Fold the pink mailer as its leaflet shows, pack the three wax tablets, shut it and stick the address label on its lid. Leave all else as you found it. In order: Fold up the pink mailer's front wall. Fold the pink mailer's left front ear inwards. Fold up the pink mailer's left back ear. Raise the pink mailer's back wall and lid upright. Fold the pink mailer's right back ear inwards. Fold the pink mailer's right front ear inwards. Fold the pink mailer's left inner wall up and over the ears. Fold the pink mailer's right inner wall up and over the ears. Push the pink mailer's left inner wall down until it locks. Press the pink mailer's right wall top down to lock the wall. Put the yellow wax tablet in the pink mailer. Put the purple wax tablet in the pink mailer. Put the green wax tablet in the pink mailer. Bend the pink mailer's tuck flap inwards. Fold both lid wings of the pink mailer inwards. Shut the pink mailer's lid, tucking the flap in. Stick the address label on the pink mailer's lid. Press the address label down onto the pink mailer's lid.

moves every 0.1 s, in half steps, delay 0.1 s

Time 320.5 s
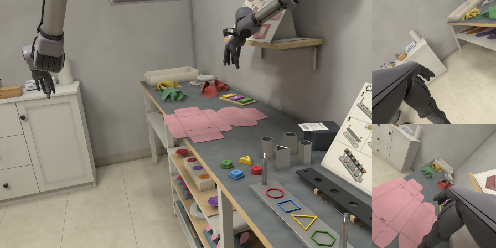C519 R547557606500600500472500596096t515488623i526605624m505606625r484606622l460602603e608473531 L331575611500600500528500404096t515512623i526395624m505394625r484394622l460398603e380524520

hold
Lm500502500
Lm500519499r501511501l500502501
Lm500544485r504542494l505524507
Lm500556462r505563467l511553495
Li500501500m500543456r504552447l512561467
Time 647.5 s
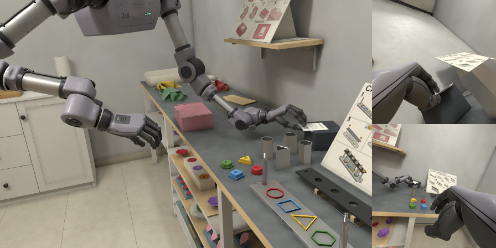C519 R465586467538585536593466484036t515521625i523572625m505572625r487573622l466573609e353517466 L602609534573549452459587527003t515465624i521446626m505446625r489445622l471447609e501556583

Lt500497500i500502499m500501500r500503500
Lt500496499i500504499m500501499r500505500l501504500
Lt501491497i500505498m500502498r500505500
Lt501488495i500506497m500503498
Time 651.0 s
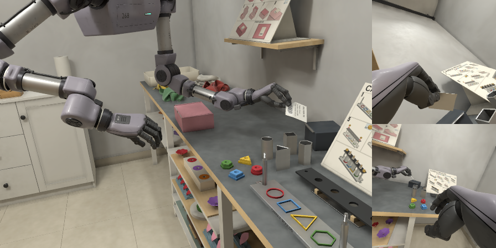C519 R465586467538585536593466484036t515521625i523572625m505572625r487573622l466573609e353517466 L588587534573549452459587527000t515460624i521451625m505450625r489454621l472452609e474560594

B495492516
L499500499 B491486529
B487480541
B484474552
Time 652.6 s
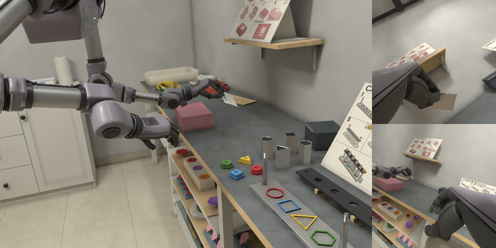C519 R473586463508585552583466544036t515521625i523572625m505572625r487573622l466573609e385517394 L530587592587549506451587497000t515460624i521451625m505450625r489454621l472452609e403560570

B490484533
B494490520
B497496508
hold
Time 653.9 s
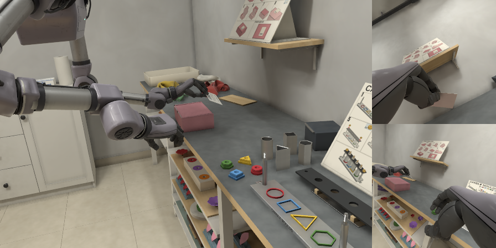C519 R475586463502585552578466552036t515521625i523572625m505572625r487573622l466573609e394517385 L513587602586551503451585479000t515460624i521451625m505450625r489454621l472452609e389560568

L443506568441514503500
L445516564448512501500
L455526548467506501500
L470532527486502500500
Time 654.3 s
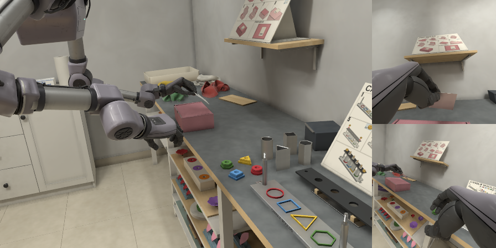C519 R475586463502585552578466552036t515521625i523572625m505572625r487573622l466573609e394517385 L500588616584546473447569452000t515460624i521451625m505450625r489454621l472452609e380556585

L486524508
hold
hold
hold
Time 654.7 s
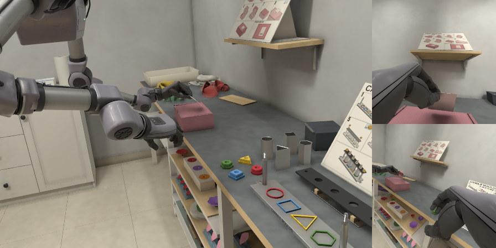C519 R475586463502585552578466552036t515521625i523572625m505572625r487573622l466573609e394517385 L496592619584544469446566448000t515460624i521451625m505450625r489454621l472452609e379556588

L500508500
L500516500
L497520500
L496516499
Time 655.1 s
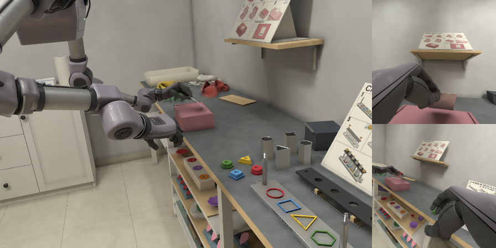C519 R475586463502585552578466552036t515521625i523572625m505572625r487573622l466573609e394517385 L496594619584545470446566448000t515460624i521451625m505450625r489454621l472452609e380556588

L493514499
L492514497
L490514499
L489516497
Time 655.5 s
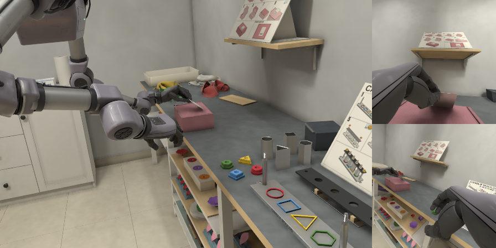C519 R475586463502585552578466552036t515521625i523572625m505572625r487573622l466573609e394517385 L495597619584545470446566448000t515460624i521451625m505450625r489454621l472452609e381556587

L490514499
L490514499
L493512499
L496510499
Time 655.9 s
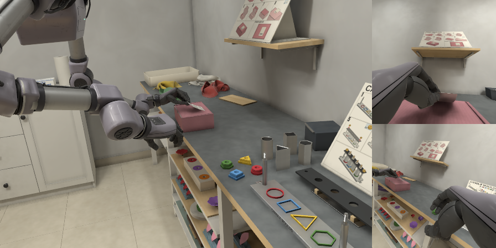C519 R475586463502585552578466552036t515521625i523572625m505572625r487573622l466573609e394517385 L492600619584544470446566448000t515460624i521451625m505450625r489454621l472452609e381556586

L497506500
hold
hold
hold
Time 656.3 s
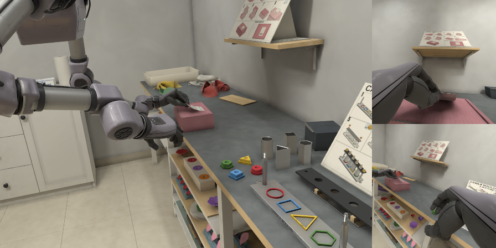C519 R475586463502585552578466552036t515521625i523572625m505572625r487573622l466573609e394517385 L492601618584545470446566448000t515460624i521451625m505450625r489454621l472452609e381556586

Lt502493498i500504499
Lt501498500i500501500m500501500
Lt500501500i500499500m500499500
Lr500499500l500499500
Lt500501500i500499500m500498500r500498500l500498500
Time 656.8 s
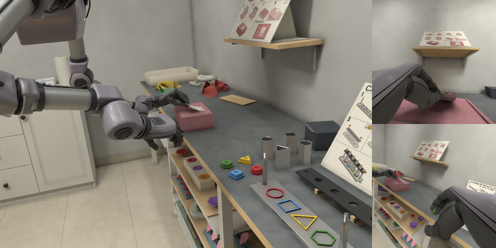C519 R475586463502585552578466552036t515521625i523572625m505572625r487573622l466573609e394517385 L492601618584545470446566448000t515461624i521450626m505450625r489454621l472452609e381556586

Lt500501500i500499500
Lt500503500i500497500m500497500r500496500l499496500
Lt500508500i501490501m500492500r499493500l498491501
Lt500510500i501488501m500491500r499487501l498492500
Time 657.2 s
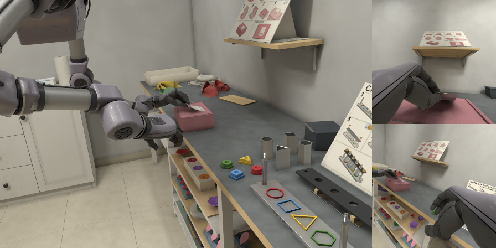C519 R475586463502585552578466552036t515521625i523572625m505572625r487573622l466573609e394517385 L492601618584545470446566448000t515462624i521449625m505448625r489451621l471449609e381556586

Lt500510500i501492500l499495500
Lt500508500l499495500
Li500500499
Lt500502500
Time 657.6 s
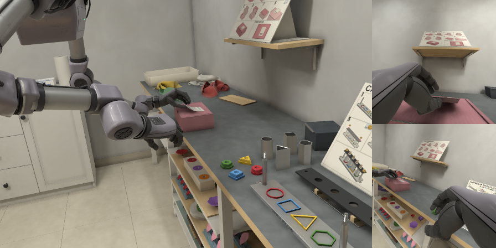C519 R475586463502585552578466552036t515521625i523572625m505572625r487573622l466573609e394517385 L492601618584545470446566448020t515473624i522438626m505439625r488439622l469441609e381556586

hold
L500500500501502501500t500499500l500499500
L501502501507504507500t500497500
L503504503513506513500
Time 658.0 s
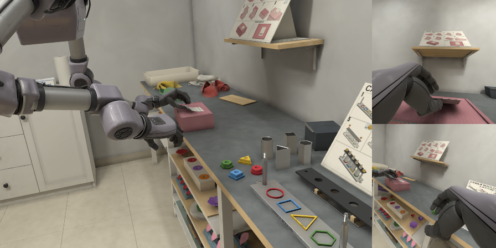C519 R475586463502585552578466552036t515521625i523572625m505572625r487573622l466573609e394517385 L492601618584545469446566448022t515475624i522439625m505439625r488438622l469438609e381556586

L503504503520510517500t500497500
L501504501524514521500t500497500
L503502500525514525500t500497501
L504502499527514527500
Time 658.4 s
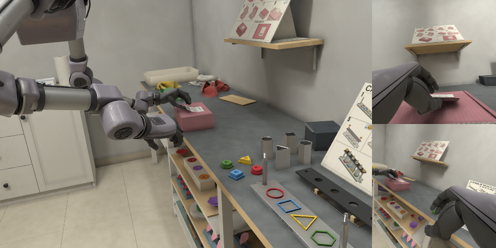C519 R475586463502585552578466552036t515521625i523572625m505572625r487573622l466573609e394517385 L492603619576558471435565461018t515472624i522439625m505439625r488438622l469438609e379555590

L504502499527516524500
L504502499525516523500
L504500499527516524500
L506500497527516524500
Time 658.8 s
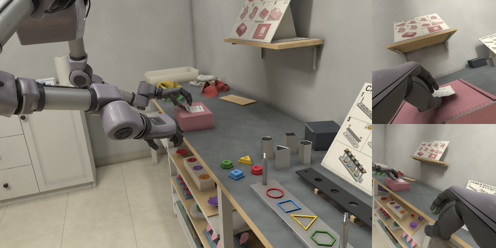C519 R475586463502585552578466552036t515521625i523572625m505572625r487573622l466573609e394517385 L492604619560576476420557480016t515470625i522439625m505439625r488438622l469438609e378553596

L504502496525514523500
L506502494523514523500t499501499
L504502493521512521500t500500499
L503500497518510518500
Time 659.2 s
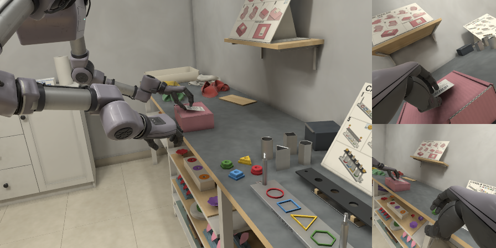C519 R475586463502585552578466552036t515521625i523572625m505572625r487573622l466573609e394517385 L493605618544589486410544499016t515470625i522439625m505439625r488438622l469438609e379550603

L501500499511508511500t500498500
hold
hold
L499500499500500500500t500499500
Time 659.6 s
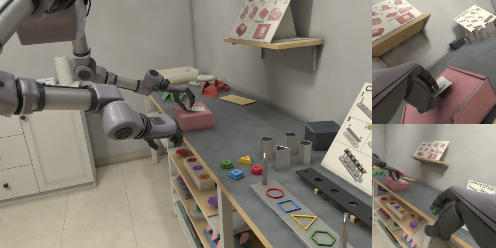C519 R475586463502585552578466552036t515521625i523572625m505572625r487573622l466573609e394517385 L493605618535593492407536507015t515469624i522439625m505439625r488438622l469438609e380548607

L500500500
hold
L501500499501500501500
L504500496506504511500
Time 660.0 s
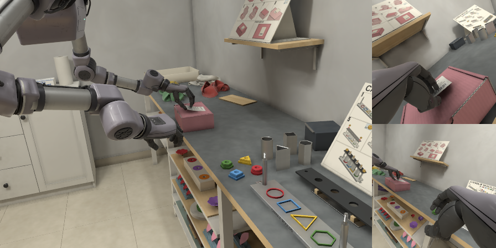C519 R475586463502585552578466552036t515521625i523572625m505572625r487573622l466573609e394517385 L493605618535593492407536507014t515468624i522439625m505439625r488438622l469438609e380548607

L504500496511504520500
L503500500510500516500
L494500500503496506500
L489500497500494500500
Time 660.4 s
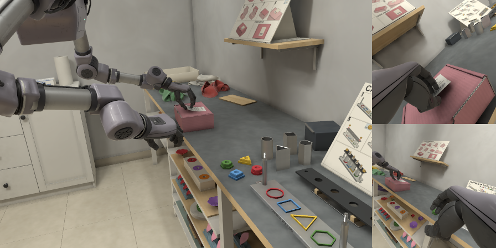C519 R475586463502585552578466552036t515521625i523572625m505572625r487573622l466573609e394517385 L493606618526597498404526510014t515468624i522439625m505439625r488438622l469438609e381546610

L487500496500492500500
L492500497500492500500
L493500499500494500500
L496500499
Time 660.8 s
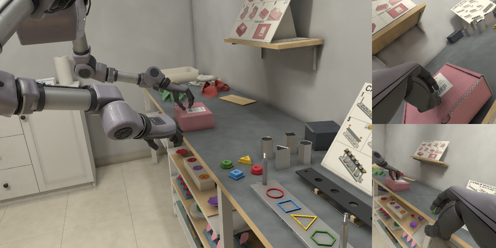C519 R475586463502585552578466552036t515521625i523572625m505572625r487573622l466573609e394517385 L491606617526597499404526505014t515468624i522439625m505439625r488438622l469438609e379546610

hold
hold
L500500500
Lt500502500i500498500m500497500r500497500l499497500
L500496500t500506500i501494500m500494500r499494500l499494500
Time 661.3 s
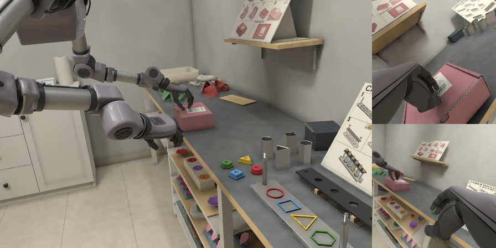C519 R475586463502585552578466552036t515521625i523572625m505572625r487573622l466573609e394517385 L490606617526597499403526504014t515468624i522439625m505439625r488438622l469438609e378545611

L500490500t500509500i501491500m500491500r499491500l498492500
L501488501t500511500i501489500m500489500r499490500l498491500
L503490503500498503500t500511500i501489500m500489500r499490500l498489500
L507492504499498504500t500512500i501489500m500489500r499489500l498490500
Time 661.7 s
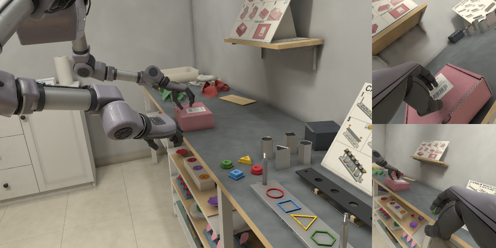C519 R475586463502585552578466552036t515521625i523572625m505572625r487573622l466573609e394517385 L490604617526597499403526504035t515478624i523428625m505428625r487428622l467428609e378545612

L510494504500498506500t500512500i501489500m500489500r499489500l498492500
L511498506500498506500t500512500i501489500m500489500r499488500l498489500
L511498506500498506500t500512500i501489500m500489500r499488500l498490499
L511498506500500506500t500512500i501489500m500489500r499489500l498490498
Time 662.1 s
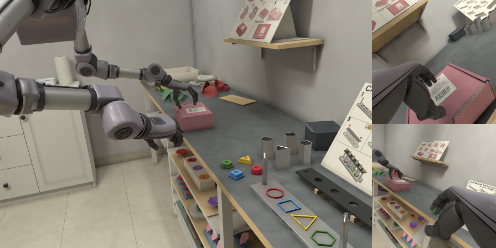C519 R475586463502585552578466552036t515521625i523572625m505572625r487573622l466573609e394517385 L492603618522598499402522502063t515492624i524414625m505414625r486414622l464414610e380544613

L511498506500500506500t500512500i501489500m500489500r499489500l498491497
L511500506501498507500t500511500i501489500m500488500r499490500l498491496
L511500506501498507500t500510499i501489499m500488500r499489500l498490496
L511500506500498506500t500507499l499493497
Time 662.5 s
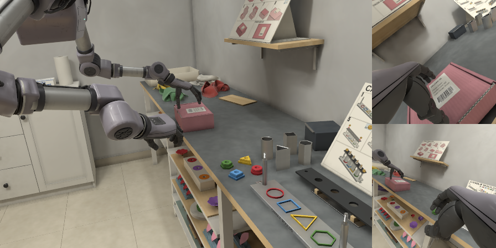C519 R475586463502585552578466552036t515521625i523572625m505572625r487573622l466573609e394517385 L495603619517599500402517501092t515507624i525400625m505400625r484400622l462406607e384544614

L511500506500498506500r500495499l499494497
L510500504500498506500l499496498
L511500506500498508500
L511500506500498508500
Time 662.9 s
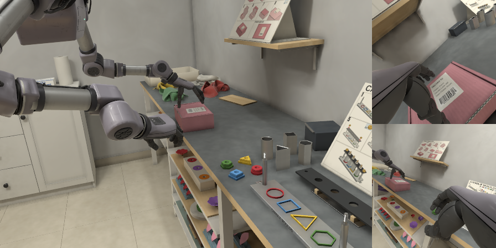C519 R475586463502585552578466552036t515521625i523572625m505572625r487573622l466573609e394517385 L497603621513599500401513500096t515512623i526394624m505394625r484394621l460398603e388545614

L511500506501498507500
L510502507500498508500
L510502507500496508500
L511504508500494511500
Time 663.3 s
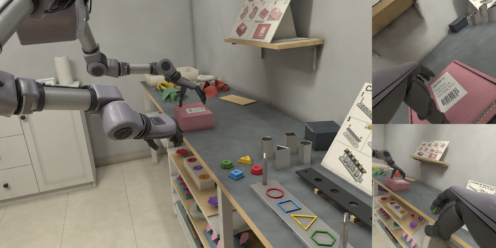C519 R475586463502585552578466552036t515521625i523572625m505572625r487573622l466573609e394517385 L499603622507600500400507498096t515512623i526395624m505394625r484394621l460398603e392545614

L510506507499492513500
hold
L501500501500498503500
hold
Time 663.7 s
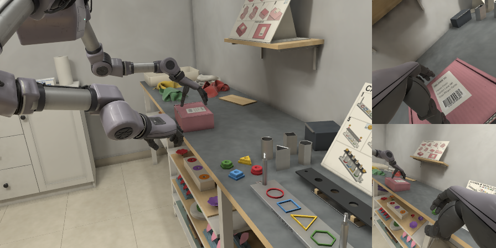C519 R475586463502585552578466552036t515521625i523572625m505572625r487573622l466573609e394517385 L500604623500600499400500494096t515512623i526395624m505394625r484394621l460398603e397545613

hold
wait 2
L500504500
L500506500
L500508500
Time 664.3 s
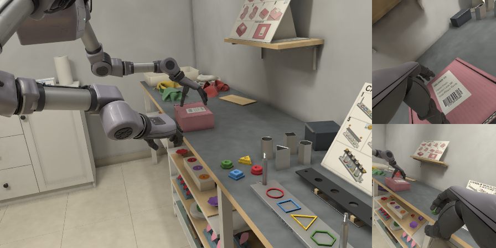C519 R475586463502585552578466552036t515521625i523572625m505572625r487573622l466573609e394517385 L500604623500600500400500494096t515512623i526395624m505394625r484394621l460398603e397545613

L500508500
hold
hold
hold
